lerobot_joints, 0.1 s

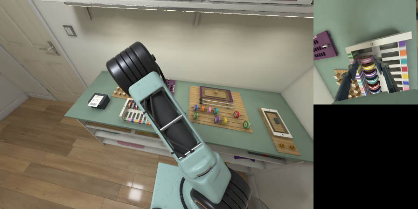R joints -58 50 -27 103 31 18 103, 504 301 876, 31 1 -95, -95 -2 -31, 57. Torso joints 432. Base. Camera -5 151 1563, 61 13 -78, 20 -98 0
{"j1.pos": -58.4, "j2.pos": 50.4, "j3.pos": -27.1, "j4.pos": 103.4, "j5.pos": 30.8, "j6.pos": 17.7, "j7.pos": 103.2, "grip.pos": 41, "t1.pos": 432.5, "forward.pos": 0.0, "left.pos": 0.0, "turn_left.pos": 0.0}

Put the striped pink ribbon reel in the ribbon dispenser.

{"j1.pos": -60.1, "j2.pos": 45.4, "j3.pos": -30.5, "j4.pos": 105.3, "j5.pos": 29.1, "j6.pos": 21.5, "j7.pos": 103.2, "grip.pos": 48, "t1.pos": 432.6, "forward.pos": 0.1, "left.pos": 0.0, "turn_left.pos": 0.0}
